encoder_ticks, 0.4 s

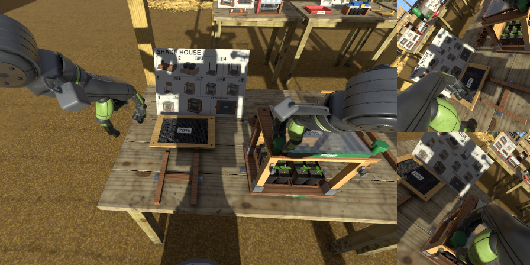R joints 122 61 -107 138 74 -75 77, 384 -186 272, -3 1 -100, 100 7 -3, 20, tips 13 28 124, 24 64 125, 6 61 124, -10 43 56, -22 42 51. L joints 148 60 -130 132 97 -52 32, 383 175 318, 2 3 -100, -81 58 1, 44, tips 16 -17 124, 24 -76 125, 6 -76 125, -10 -40 66, -21 -39 60. Torso joints 461. Base. Head 2 48. Camera 101 1 608, 67 3 -74, 4 -100 0
3431,2736,829,3621,2888,1193,2920,20,13,28,124,24,64,125,6,61,124,-10,43,56,-22,42,51,3732,2735,572,3545,3157,1456,2410,44,16,-17,124,24,-76,125,6,-76,125,-10,-40,66,-21,-39,60,461,0,0,2048,2075,2591

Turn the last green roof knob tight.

3455,2499,800,3544,3004,916,3517,5,20,46,119,23,56,122,6,58,122,-10,43,56,-22,42,51,3732,2736,572,3547,3156,1456,2411,44,15,-17,124,24,-76,125,6,-76,125,-10,-40,65,-21,-39,60,461,0,0,2048,2075,2591
